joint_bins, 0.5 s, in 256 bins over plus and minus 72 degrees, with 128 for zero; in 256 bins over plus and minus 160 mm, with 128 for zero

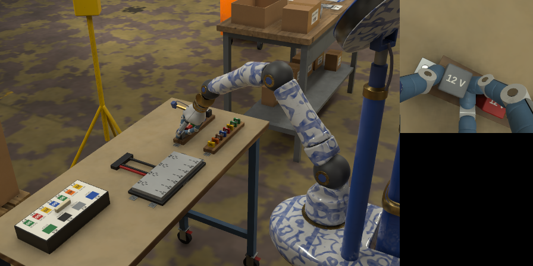R joints 14 35 -1 87 16 29 64, 694 -129 39, 53 0 -85, -1 -100 0, 15, tips 0 -34 147, 5 4 145, -4 4 145. Torso joints 422. Base. Camera -268 1288 1023, 46 -73 -50, -86 -51 -3

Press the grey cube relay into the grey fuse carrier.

127 126 127 127 127 131 129 82 128 132 124 125 126 120 131 126 120 128 128 128 128
